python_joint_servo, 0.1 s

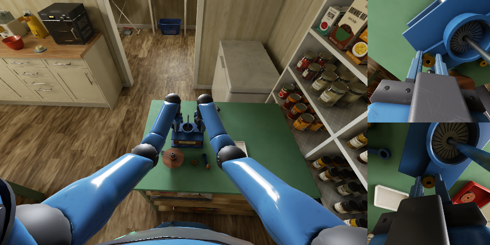R joints -15 42 50 0 -92 -112, 650 -67 113, 0 0 -100, 80 60 0, 27. L joints -12 40 53 0 -93 -31, 647 91 111, 0 0 -100, -68 -73 0, 27. Torso joints 845. Base. Camera 105 4 864, 61 4 -79, 6 -100 0
right.servo_j([-0.258, 0.734, 0.865, -0.005, -1.599, -1.951])
right.gripper.move(0.027)
left.servo_j([-0.217, 0.699, 0.923, -0.001, -1.622, -0.537])
left.gripper.move(0.027)
torso.move(0.845)
base.move(0.000, 0.000, 0.000)

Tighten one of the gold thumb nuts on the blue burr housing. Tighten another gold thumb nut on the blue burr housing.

right.servo_j([-0.259, 0.734, 0.865, -0.003, -1.595, -1.426])
right.gripper.move(0.016)
left.servo_j([-0.218, 0.696, 0.931, -0.001, -1.626, -1.062])
left.gripper.move(0.016)
